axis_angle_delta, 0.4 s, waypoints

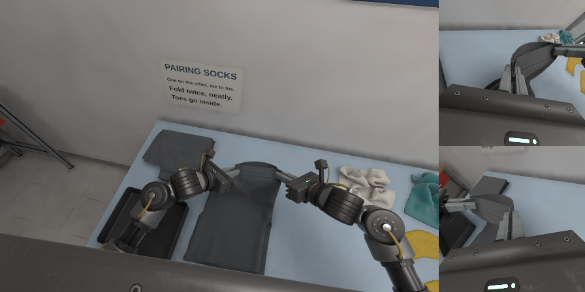R 469 -150 1021, 62 59 -52, 59 -79 -18, 5. L 469 5 1006, 58 -63 -52, -64 -75 19, 6. Base. Head 8 54. Camera 123 10 1626, 58 8 -81, 14 -99 0

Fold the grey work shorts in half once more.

right position: 0.6 -0.2 0.1; rotation: -0.90 0.00 -0.43 0.3; gripper: 0.1
left position: 0.5 0.0 0.0; rotation: 0.91 -0.41 0.10 0.3; gripper: 0.4
base: -0.3 0.0 0.0
head: -0.1 0.0
